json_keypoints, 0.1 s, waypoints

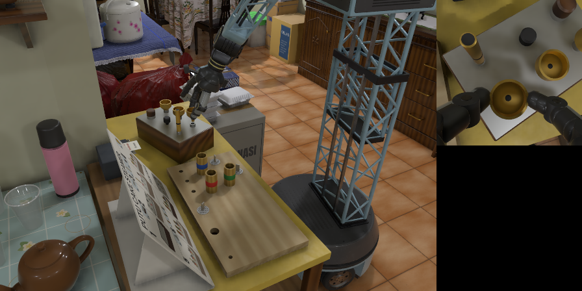R 629 55 966, 44 -11 -89, -9 -99 8, 40, tips 0 -33 176, 30 95 176, 0 30 178, -30 95 176. Camera 828 1240 1595, -20 -81 -55, -97 24 -1
{"arm": {"points": [576.5, 68.7, 1073.0, 631.4, 85.0, 963.4, 626.0, 25.5, 968.2], "thumb": [0.0, -33.1, 175.7], "index": [30.3, 95.2, 175.8], "middle": [0.0, 30.0, 177.9], "ring": [-30.3, 94.8, 176.3]}}

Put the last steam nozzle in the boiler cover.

{"arm": {"points": [578.3, 69.9, 1068.1, 632.5, 79.1, 959.0, 628.4, 33.8, 962.7], "thumb": [0.0, -24.9, 173.2], "index": [30.3, 94.8, 175.9], "middle": [0.0, 17.2, 174.6], "ring": [-30.3, 95.0, 176.2]}}
